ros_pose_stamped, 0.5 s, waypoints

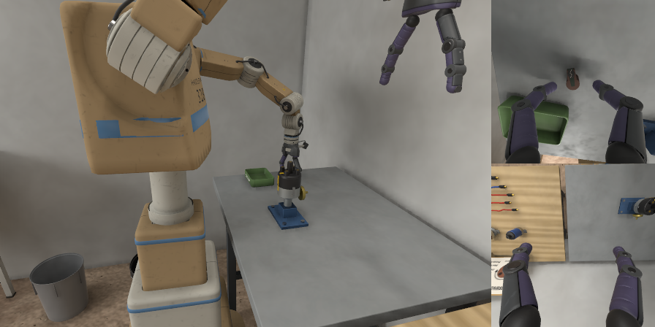R 441 -321 460, 0 0 -100, 0 100 0, 126, tips 0 -74 146, 0 74 147. L 464 296 36, 0 0 -100, 34 -94 0, 57, tips 0 40 146, 0 -34 147. Base. Camera 87 -731 483, 17 92 -34, 98 -18 1
right_pose: {position: {x: 0.4408, y: -0.3211, z: 0.4604}, orientation: {x: 0.000, y: -1.000, z: -0.001, w: 0.001}}
right_gripper: {position: 0.1261}
right_thumb: {thumb_x: 0.0000, thumb_y: -0.0744, thumb_z: 0.1461}
right_index: {index_x: 0.0000, index_y: 0.0736, index_z: 0.1467}
left_pose: {position: {x: 0.4641, y: 0.2962, z: 0.0357}, orientation: {x: 0.985, y: 0.175, z: 0.001, w: 0.002}}
left_gripper: {position: 0.0569}
left_thumb: {thumb_x: 0.0000, thumb_y: 0.0396, thumb_z: 0.1461}
left_index: {index_x: 0.0000, index_y: -0.0339, index_z: 0.1469}
base: {forward: 0.0000, left: 0.0000, turn_left: 0.000}

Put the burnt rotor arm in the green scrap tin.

right_pose: {position: {x: 0.4406, y: -0.3210, z: 0.4605}, orientation: {x: 0.000, y: -1.000, z: -0.001, w: 0.000}}
left_pose: {position: {x: 0.4641, y: 0.2965, z: 0.0256}, orientation: {x: 0.985, y: 0.175, z: 0.003, w: 0.002}}
left_gripper: {position: 0.0167}
left_thumb: {thumb_x: 0.0000, thumb_y: 0.0176, thumb_z: 0.1462}
left_index: {index_x: 0.0000, index_y: -0.0147, index_z: 0.1469}
base: {forward: 0.0001, left: 0.0000, turn_left: 0.000}
